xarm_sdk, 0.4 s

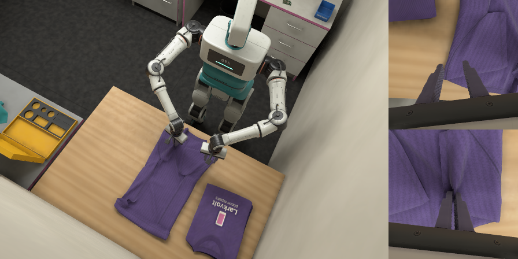R 520 -74 823, 0 0 -100, -23 -97 0, 6. L 541 153 909, 0 0 -100, 20 -98 0, 41. Base. Camera 1095 210 2456, -39 -13 -91, -47 88 8
right.set_servo_cartesian([520.4, -74.1, 822.9, -179.8, -0.2, -13.2])
right.set_gripper_position(41)
left.set_servo_cartesian([541.0, 153.1, 909.4, 179.8, 0.2, 11.7])
left.set_gripper_position(275)
base.move(0.0, 0.0, 0.0)

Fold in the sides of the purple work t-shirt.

right.set_servo_cartesian([520.3, -79.0, 836.2, -179.9, -0.1, -13.2])
right.set_gripper_position(29)
left.set_servo_cartesian([540.8, 153.0, 909.6, 179.8, 0.1, 11.7])
base.move(0.1, 0.0, 0.0)
